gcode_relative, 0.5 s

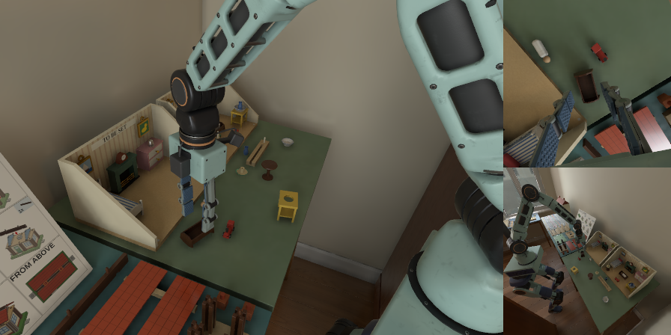R 484 107 70, 0 0 -100, -100 0 0, 52. Base. Camera 103 436 557, 50 -65 -58, -74 -66 10

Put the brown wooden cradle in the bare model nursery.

G91 G1 X0.1 Y0.2 Z-35.8
